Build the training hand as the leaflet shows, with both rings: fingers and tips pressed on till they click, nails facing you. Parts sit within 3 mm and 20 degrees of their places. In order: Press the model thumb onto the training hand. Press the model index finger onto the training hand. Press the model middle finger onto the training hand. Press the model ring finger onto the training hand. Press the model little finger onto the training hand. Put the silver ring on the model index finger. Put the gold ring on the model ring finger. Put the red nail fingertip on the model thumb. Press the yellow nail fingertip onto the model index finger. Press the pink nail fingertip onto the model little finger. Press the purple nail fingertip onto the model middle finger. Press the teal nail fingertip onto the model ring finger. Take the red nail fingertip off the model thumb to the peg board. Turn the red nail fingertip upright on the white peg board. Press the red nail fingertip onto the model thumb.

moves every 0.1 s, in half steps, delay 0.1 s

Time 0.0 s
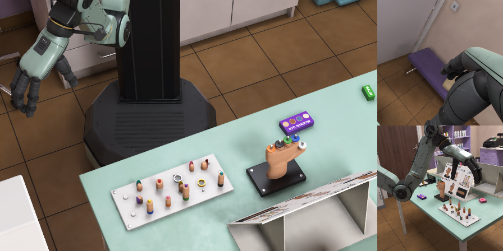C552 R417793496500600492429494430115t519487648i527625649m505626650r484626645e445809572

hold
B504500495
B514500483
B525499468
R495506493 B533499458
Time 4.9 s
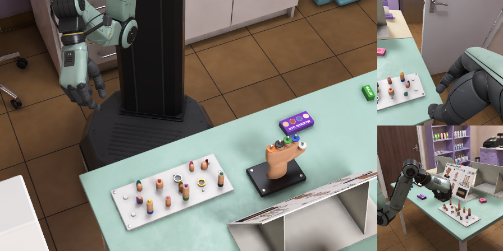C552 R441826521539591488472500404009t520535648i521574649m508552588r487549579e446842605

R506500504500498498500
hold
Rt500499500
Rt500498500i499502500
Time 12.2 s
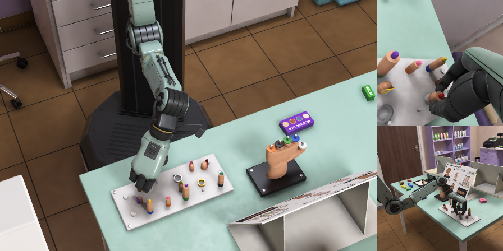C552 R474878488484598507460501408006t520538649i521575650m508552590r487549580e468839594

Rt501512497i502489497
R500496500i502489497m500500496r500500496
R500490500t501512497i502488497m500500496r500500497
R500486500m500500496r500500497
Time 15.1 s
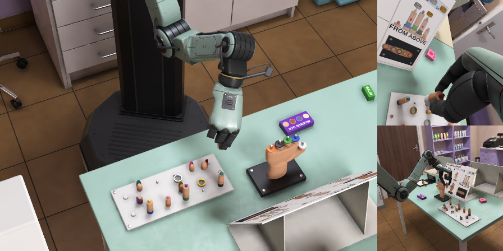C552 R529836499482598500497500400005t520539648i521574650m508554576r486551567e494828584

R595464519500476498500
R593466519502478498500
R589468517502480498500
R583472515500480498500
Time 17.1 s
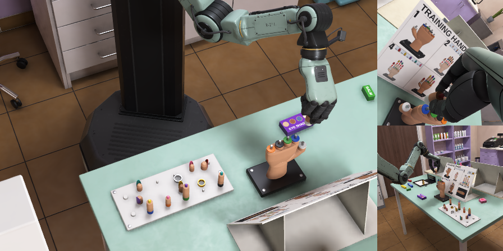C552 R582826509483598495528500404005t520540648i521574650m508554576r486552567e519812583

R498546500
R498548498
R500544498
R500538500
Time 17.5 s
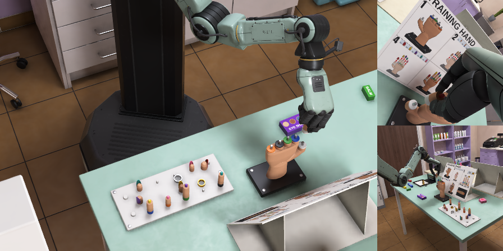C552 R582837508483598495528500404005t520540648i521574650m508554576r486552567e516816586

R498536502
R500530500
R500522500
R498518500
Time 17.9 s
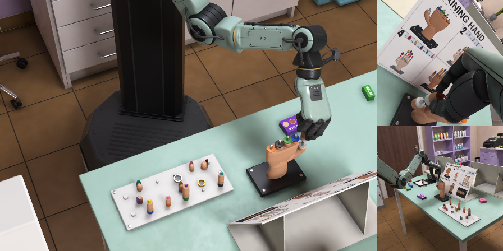C552 R582844508483598495528500404005t520540648i521574650m508554576r486552567e514818587

hold
R500502500
hold
hold
R500500502
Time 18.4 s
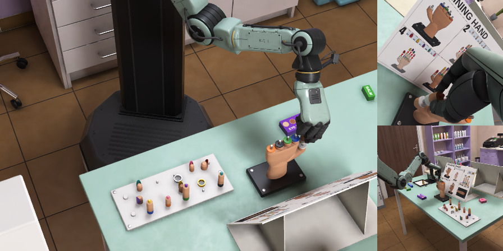C552 R582846509483598495528500404005t520540648i521574650m508554576r486552567e514819587

hold
R500504502
R502506502
R500506500
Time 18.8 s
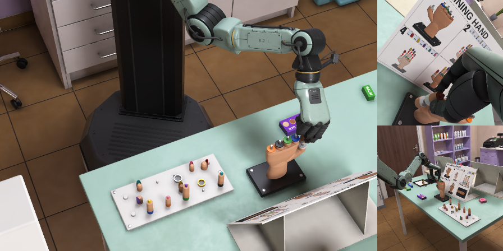C552 R582847509483598495528500404005t520540648i521574650m508554576r486552567e514819587

R500506500
R500508500
R500506500
hold
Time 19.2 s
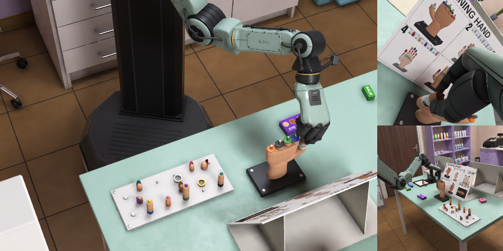C552 R582848509483598495528500404005t520540648i521574650m508554576r486552567e514819588

hold
R498504500t503514496i502486496
R498508500t503520494i503481494
R500508500t503520493i503480493
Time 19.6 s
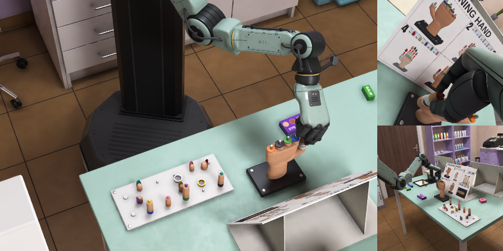C552 R582849509483598495528500404005t520540648i521574650m508554576r486552567e513820588

R500508500t503520493
R500510502
R500512502
R500518500
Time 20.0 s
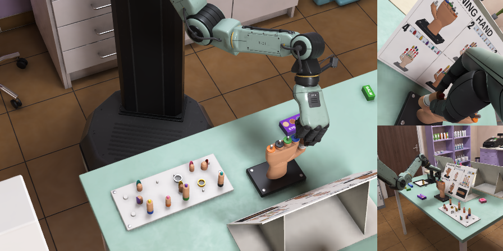C552 R582850509484599495528500404004t520540648i521574650m508554576r486552567e513820588

R500522500
R498526502
R498526502
R500526502t503520493
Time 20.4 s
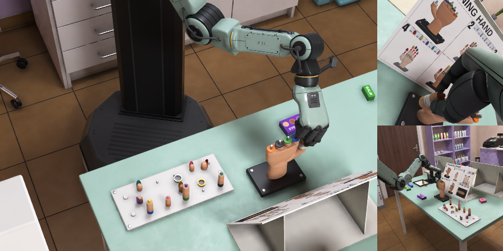C552 R582851509484599494528499404004t519540648i521574649m508554576r486552567e513820588

hold
R500520500
R498512500
R498504500
R500498502
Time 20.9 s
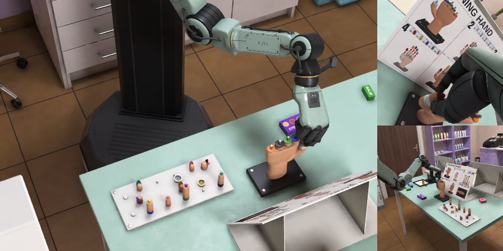C552 R582851509484599495528499404004t519540648i521573649m508554576r486552567e513820588

R500496502
R500494502
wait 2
Rt501510497i502490497
Rt500501500i500499500
Rt500499500i500501500
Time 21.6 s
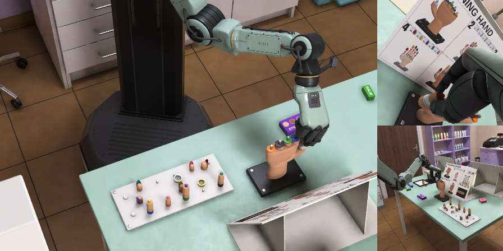C552 R582850509483598495528500404005t519540648i521574650m508554576r486552567e513820588

hold
Rt500499500i500500499
Rt500499500
Rt500495500i499504500m500500501r500500501
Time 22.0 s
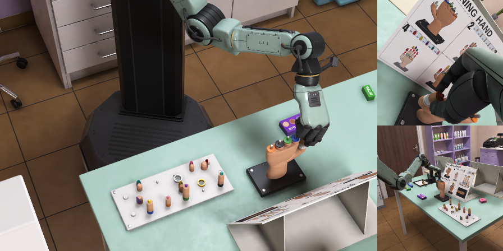C552 R582850509483598495528500404008t519538648i521577649m508554576r486552567e513820588

Rt500494500i499505500m500501504r500498505
Ri499505500m500498508r500499506
Rt501497500i500502500m500499505r501499506
Rm500499508r501499506
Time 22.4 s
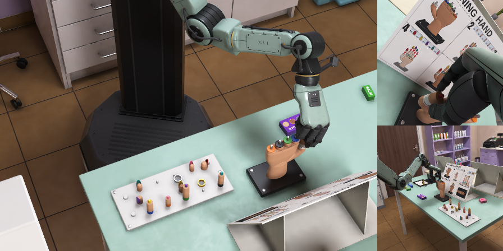C552 R582850509483598495528500404016t519533648i520582650m508553582r486550572e513820588

Rm500500506r500499506
Rm500500506r500498505
Rr500499503
hold
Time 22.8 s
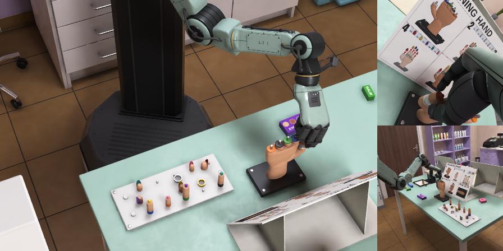C552 R582850509483598495528500404016t520532648i520582650m508552589r486548579e513820588

R498490500t500501500i500498500
R498474500
R494460498t501508499i501492499m500500498r500500497
R486452497t500500501i500499500m500500501r500500501
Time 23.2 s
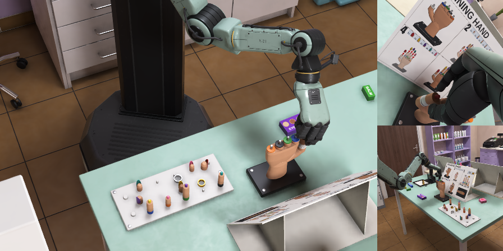C552 R581845509483599495528500404013t520534648i521579650m508552589r487548579e514819587

R472448494500502498500t500503499i500496499m499500500r500500499
R458446492502504494500t499496501i499503501m500500501r500500502
R439454486505506488500
R419464481505510484500r500500501
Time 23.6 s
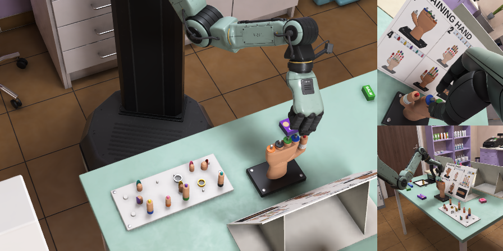C552 R572833507489599497526500403013t520533648i520579650m508552589r487548580e510820585

R405478479505514480500
R395492478507516476500
R391504478505518474500
R391512478505518474500
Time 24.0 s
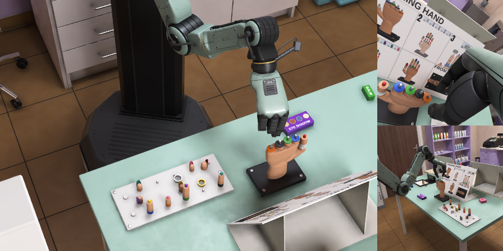C552 R551831502507600500514499401014t519532649i520580650m508552589r487548580e495828583

R395520478503518474500
R395524476501518474500
R395528478501516474500
R397532478501516474500
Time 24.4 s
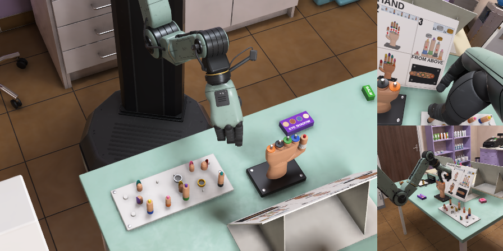C552 R528836497528596500501500400014t519532649i520580650m508552589r487548580e478835588

R399536478499518474500
R399538478497518474500
R399540480497518474500
R401542480495518474500
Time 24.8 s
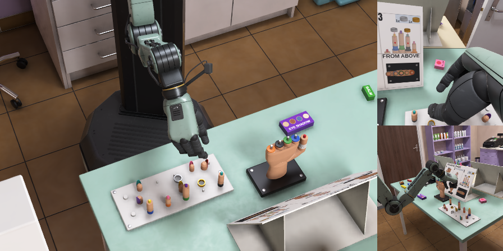C552 R509842493544589496489500401014t519532649i520580650m508552589r487548580e468840595

R405546479495518476500
R409546479495518476500
R415544481493516478500
R423544482493514482500
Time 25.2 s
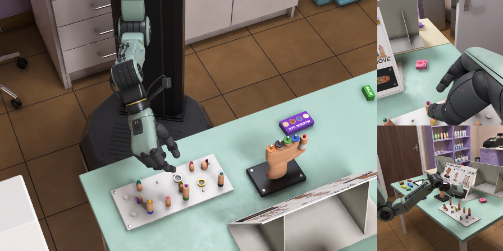C552 R486853487562577485475500403014t519532649i520580650m508552589r487548580e458843606

R431540482495512486500
R439538482497508490500
R447536481498506494500
R453534481
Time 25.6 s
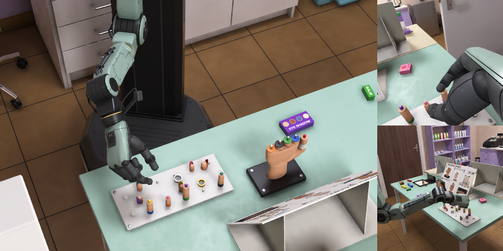C552 R474860483567571479470500405014t519532649i520580650m508552589r487548580e455844608

R463532484498502500500
R473530482
R487522485
R494510492
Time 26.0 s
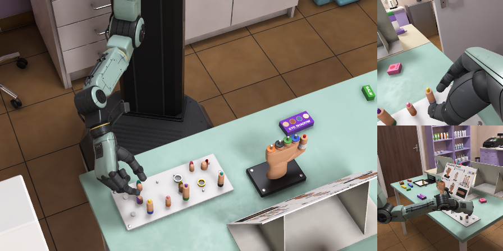C552 R466867479568570478469500405014t519532649i520580650m508552589r487548580e453843605

hold
hold
hold
R507510488
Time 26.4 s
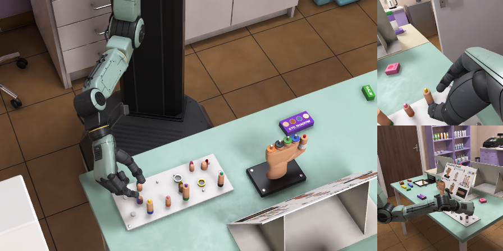C552 R466868479567571478469500405014t519532649i520580650m508552589r487548580e453843604

R513520475
R516526469
R516526469
R517524477
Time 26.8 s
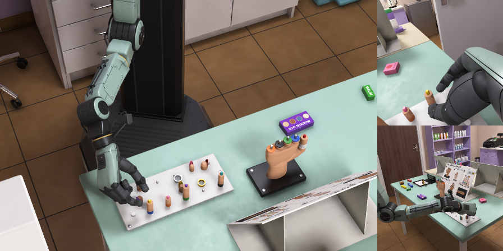C552 R469873472567571478469500405014t519532649i520580650m508552589r487548580e453841599

R519520487
R518518493
R514514495
R508508498
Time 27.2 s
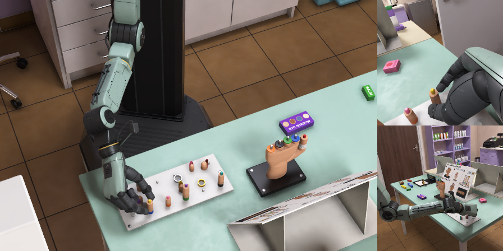C552 R473877470567571478469500405014t519532649i520580650m508552589r487548580e454841597

hold
hold
hold
Rt500505500i501496500
Rt500506500i501494500
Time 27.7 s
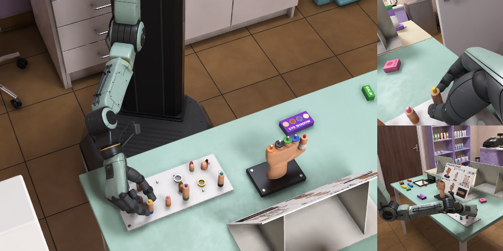C552 R473878470567571478469500405014t519532649i520580650m508552589r487548580e454841598

Rt500506500
Rt500505500i500494500
Rt500505500i500494500
Rt500502500i500497500
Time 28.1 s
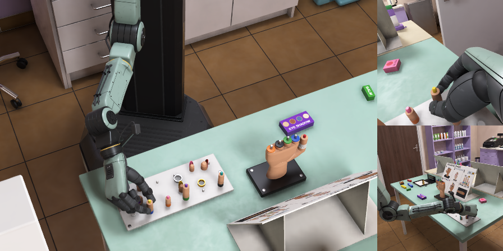C552 R473878470567571478469500405005t520539649i521574650m508552589r487548580e454841598

Rt500504498i501495498r500500499
Rt501509497i502491497m500500497r500500496
Rt501513496i502487496m500500496
Ri502488496r500500496
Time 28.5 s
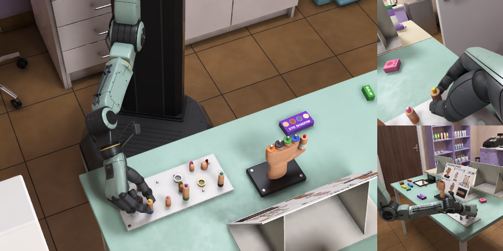C552 R473878470567571478469500405003t519540649i522572650m508553588r487548578e454841598

R500498500t502513496i502488496m500500496r500500497
R500494500t502513496i502488496m500500496r500500497
R500488500m500500496r500500497
R500482500m500500496r500501497
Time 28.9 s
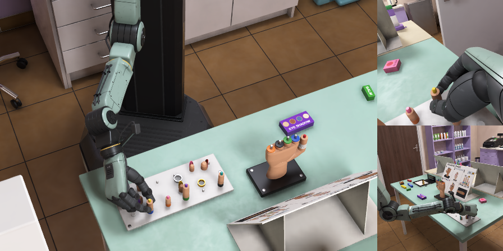C552 R473877470567571478469500405002t519540648i522571650m508553583r487548574e454841598

R500476500
R500472500m500500496r500501497
R500470500
R500470498m500501497r500501497
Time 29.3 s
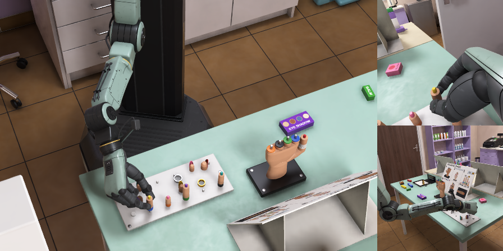C552 R473872470567571478469500405002t519540648i522571650m508553579r487549571e454841598

R500478500
hold
Rr500502499
hold
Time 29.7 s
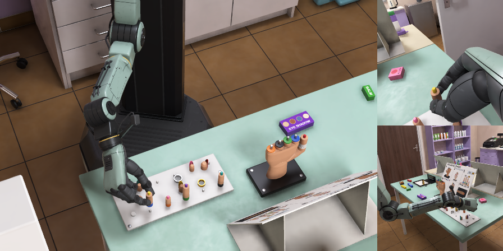C552 R473868470567571478469500405003t519540648i522571650m508554576r487551567e454841597

hold
R508484502
R518470505
R529466510
R541466514
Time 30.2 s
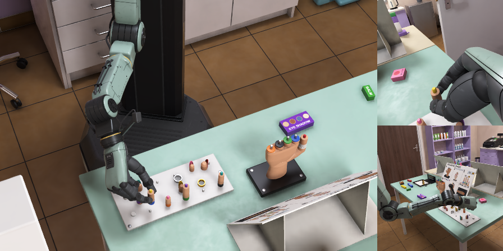C552 R476864471567571477468500405003t519540648i522571650m508554576r487552567e455841598

R553464519
R561460522
R573460526
R582460529
